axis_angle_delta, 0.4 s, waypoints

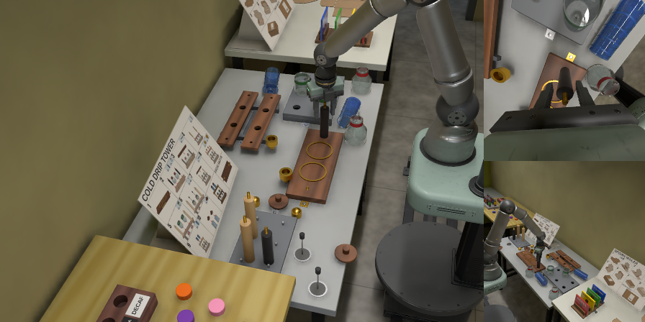R 436 -55 126, 0 0 -100, -86 -50 0, 45. Camera 178 1348 1217, 28 -69 -67, -95 -30 -8

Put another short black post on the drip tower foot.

position: 0.0 0.0 0.1; rotation: 0.00 0.00 1.00 51.2
